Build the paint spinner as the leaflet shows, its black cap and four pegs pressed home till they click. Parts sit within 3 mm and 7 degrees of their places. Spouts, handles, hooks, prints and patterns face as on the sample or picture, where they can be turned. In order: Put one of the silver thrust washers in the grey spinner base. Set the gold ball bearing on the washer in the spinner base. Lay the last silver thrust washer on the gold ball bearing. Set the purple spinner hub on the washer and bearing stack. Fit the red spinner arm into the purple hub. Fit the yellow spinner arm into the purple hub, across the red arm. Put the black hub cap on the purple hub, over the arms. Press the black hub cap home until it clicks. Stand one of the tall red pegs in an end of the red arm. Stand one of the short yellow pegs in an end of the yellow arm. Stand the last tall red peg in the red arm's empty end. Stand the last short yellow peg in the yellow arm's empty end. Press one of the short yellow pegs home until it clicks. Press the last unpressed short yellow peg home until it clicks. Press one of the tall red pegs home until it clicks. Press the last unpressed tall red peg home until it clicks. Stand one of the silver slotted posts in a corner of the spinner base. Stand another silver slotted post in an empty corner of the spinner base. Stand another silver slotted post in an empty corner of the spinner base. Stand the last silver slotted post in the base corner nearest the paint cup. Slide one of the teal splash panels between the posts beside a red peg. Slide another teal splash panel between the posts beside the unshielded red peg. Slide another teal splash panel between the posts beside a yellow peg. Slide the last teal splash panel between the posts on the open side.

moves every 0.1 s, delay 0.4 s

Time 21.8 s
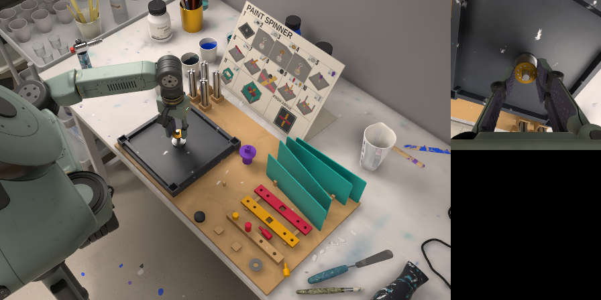C553 R464777474500600500408500539032e376726458

hold
hold
R500500500500500500510
hold
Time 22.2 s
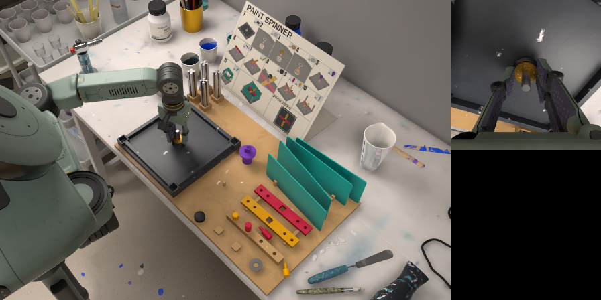C553 R464783474500600500408500539032e375729458

hold
hold
R500496500
R500490500
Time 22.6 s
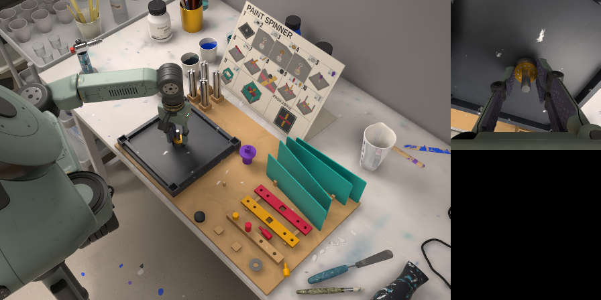C553 R464783474500600500408500539034e375729458

R500481500
R500472500
R503471496500499500500
R506478489500497500500
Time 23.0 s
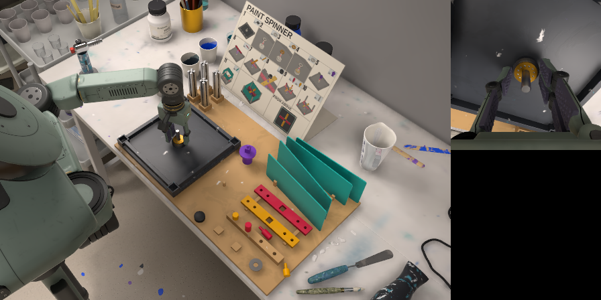C553 R464782474500600500408500539043e375729458

R512486478500494500500
R519492466500490500500
R524496455500488500503
R527500450500487500500e524480504
